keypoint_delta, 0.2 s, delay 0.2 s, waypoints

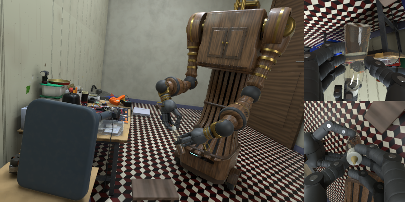R 165 298 868, 38 81 -45, -63 59 51, 14, tips 0 -16 144, 23 10 146, 0 16 146, -23 -6 141. L 196 359 825, -68 59 43, -61 -13 -78, 31, tips 0 26 144, 23 -23 146, 0 -23 146, -23 -22 146. Camera 731, 3 20 98, 99 -15 0

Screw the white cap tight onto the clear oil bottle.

R502499495483508501520490501t500522489i500482492m500481492r500500500 L499499500510500513491497489t500472488i500514496m500514496r500514496
